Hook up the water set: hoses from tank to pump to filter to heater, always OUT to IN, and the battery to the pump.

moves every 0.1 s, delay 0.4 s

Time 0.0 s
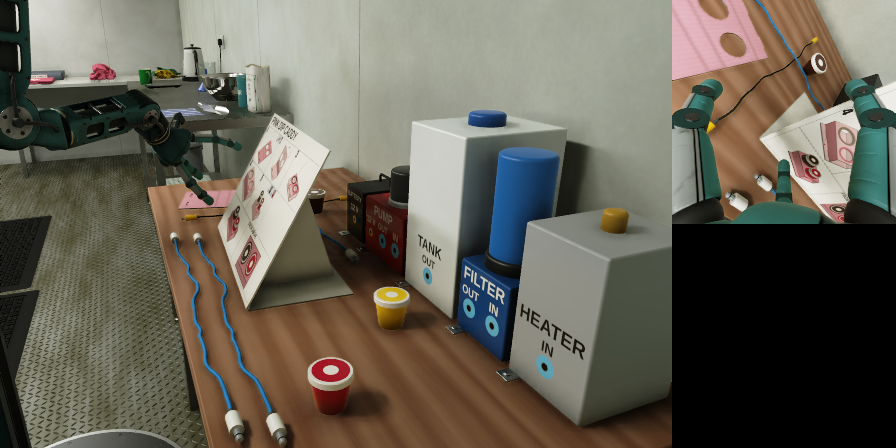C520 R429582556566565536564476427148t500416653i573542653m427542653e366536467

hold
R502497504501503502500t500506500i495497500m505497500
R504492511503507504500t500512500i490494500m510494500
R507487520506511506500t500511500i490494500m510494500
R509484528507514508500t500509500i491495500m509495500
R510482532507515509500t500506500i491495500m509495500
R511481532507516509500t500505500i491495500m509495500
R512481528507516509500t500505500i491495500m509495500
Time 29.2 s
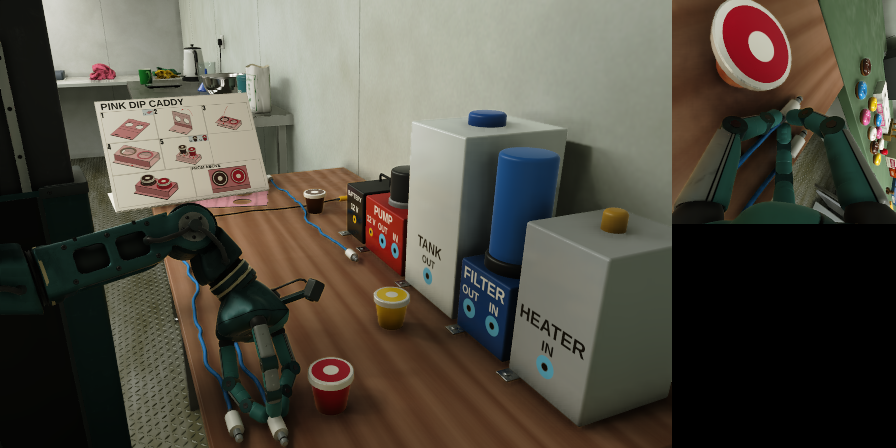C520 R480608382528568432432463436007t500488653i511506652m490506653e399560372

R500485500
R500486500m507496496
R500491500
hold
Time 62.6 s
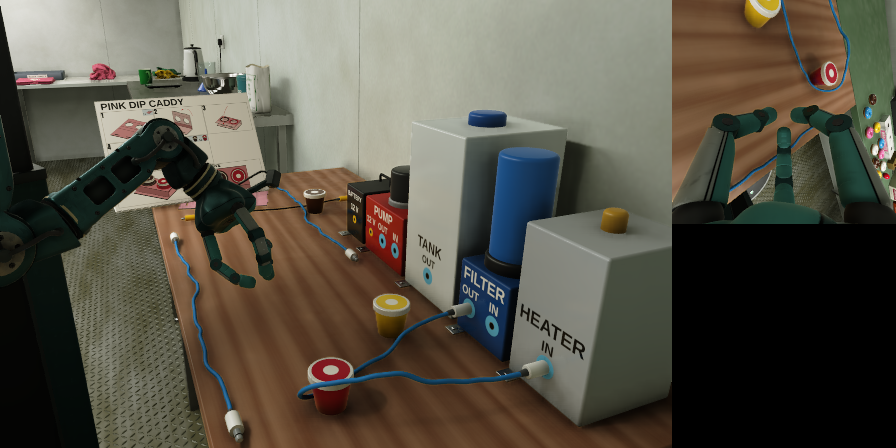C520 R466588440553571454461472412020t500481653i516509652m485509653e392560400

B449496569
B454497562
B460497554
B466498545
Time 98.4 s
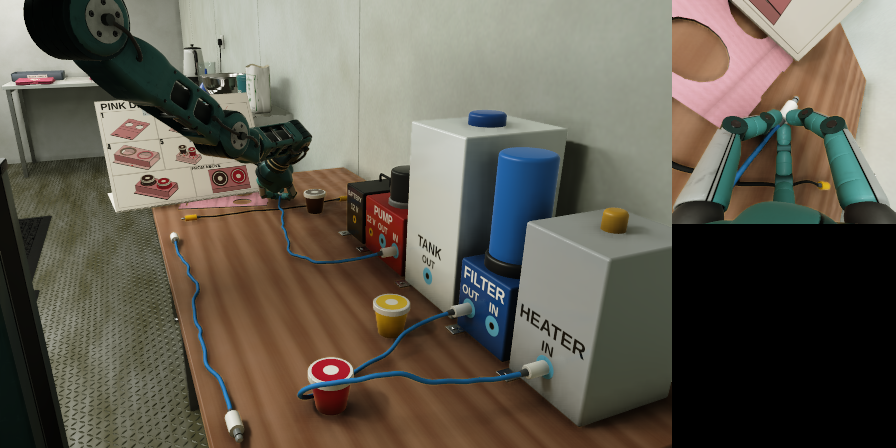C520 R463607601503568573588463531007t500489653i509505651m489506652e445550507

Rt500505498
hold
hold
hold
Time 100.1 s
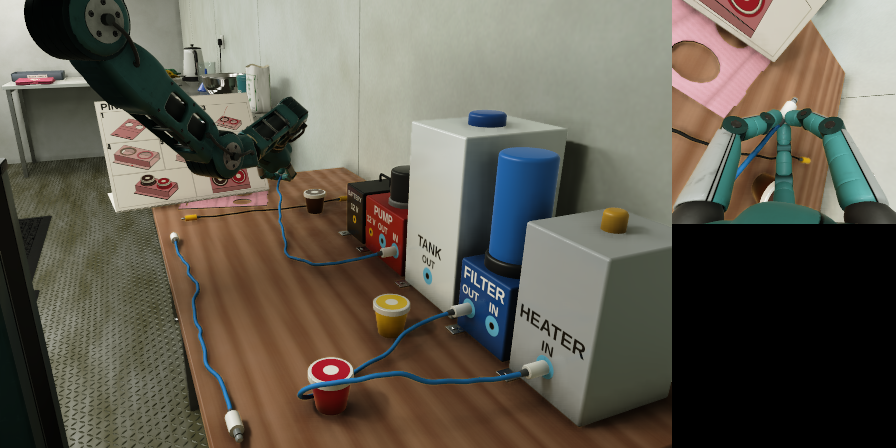C520 R464593597508566575589462524006t500489653i509505652m489506653e443558501

Re500487499
Re500486499
Re500483499
Re500481500
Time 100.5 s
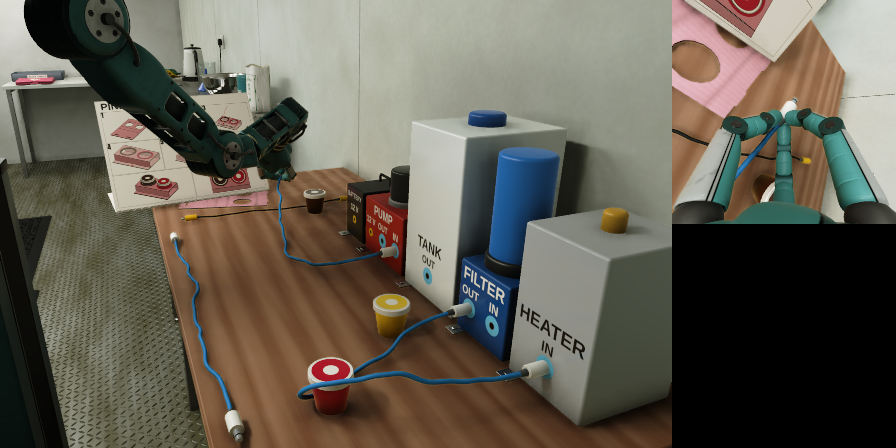C520 R464593597508566575589462524006t500489653i509505652m489506653e443555501

Re500479500
Re501479501
Re501479502
Re501480502
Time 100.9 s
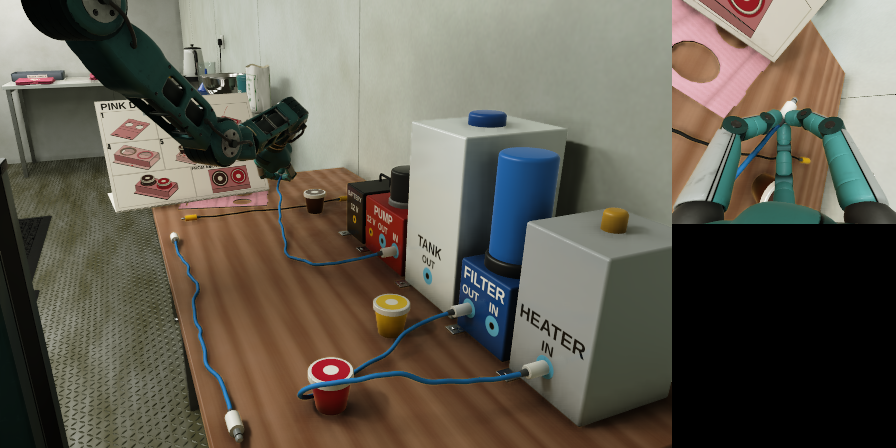C520 R464593597508566575589462524006t500489653i509505652m489506653e442548501

R500499500e502482503
Re502485503
hold
R500499500e501494501
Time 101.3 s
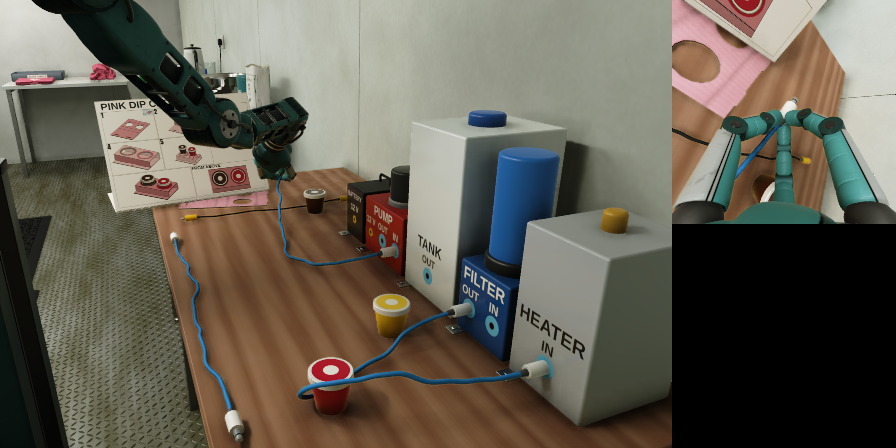C520 R464593597508566575589462524006t500489653i509505652m489506653e443539501

hold
hold
hold
hold
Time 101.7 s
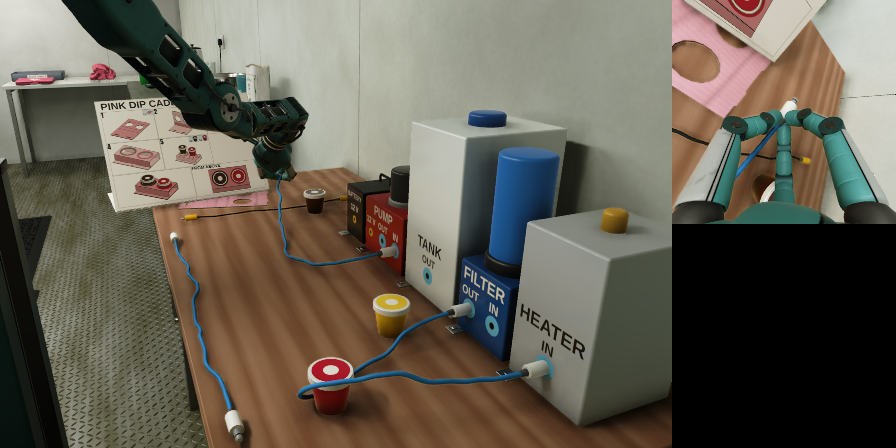C520 R464593597508566574589462524006t500489653i509505652m489506653e443535502

R502489492502503500500
R504477484505505499500
R505472479507507498500
R507468474508509498500
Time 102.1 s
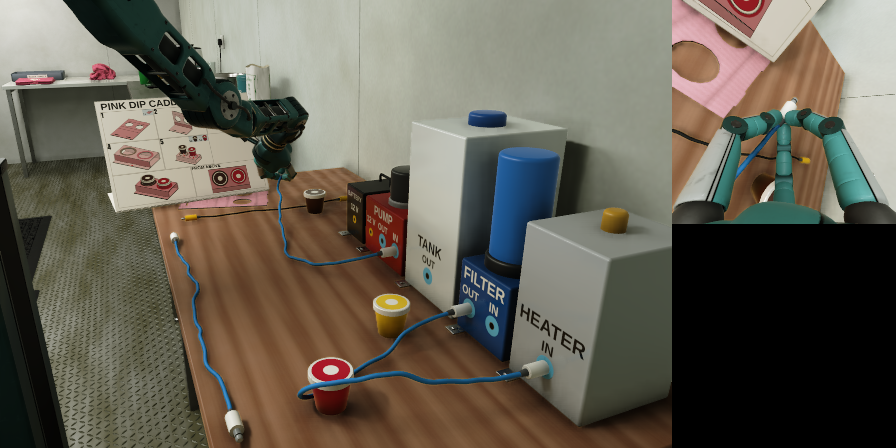C520 R464593597508566575589462524006t500489653i509505652m489506653e443534502

R508464468509510498500
R510463464509511497500
R511465461509512496500
R513469459508512496500
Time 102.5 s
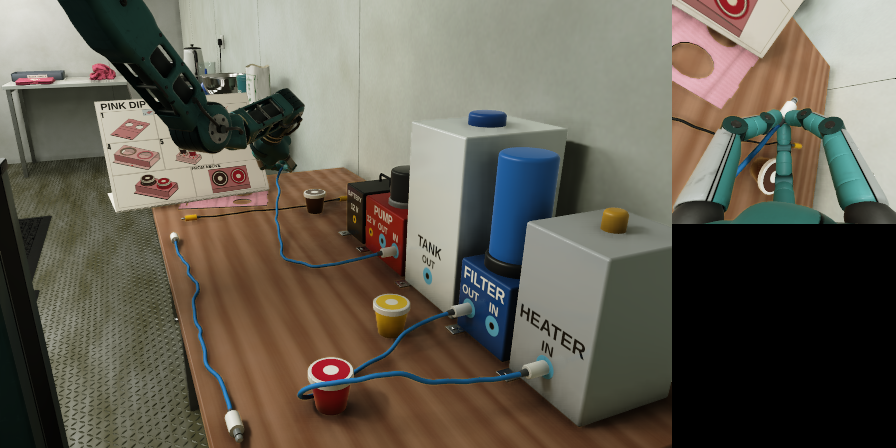C520 R467582588517559579590458511006t500489653i509505652m489506653e438546489

R513472457508512496500
R514475455507512496500
R515479453505512496500
R516483452504512496500
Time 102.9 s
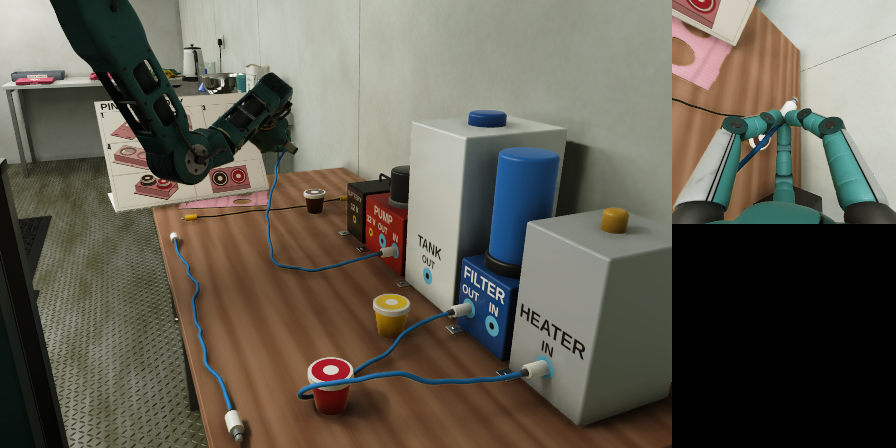C520 R471567572534548581588454491006t500489653i509505652m489506653e431555474

R517486451504512497500
R517490451503511497500
R517493451502511497500
R517497451501511497500
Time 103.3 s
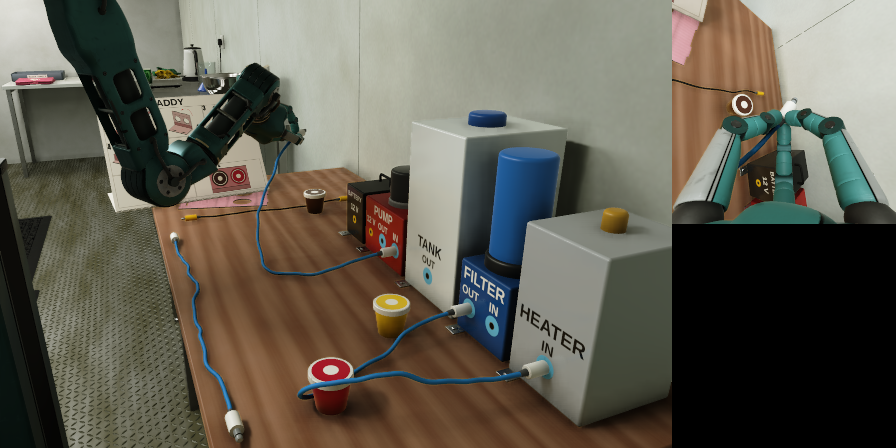C520 R478557552550539577582451472006t500489653i509505652m489506653e425560461

R518499451501511498500
R518502451500510498500
R519505450499510498500
R519508451499510499500
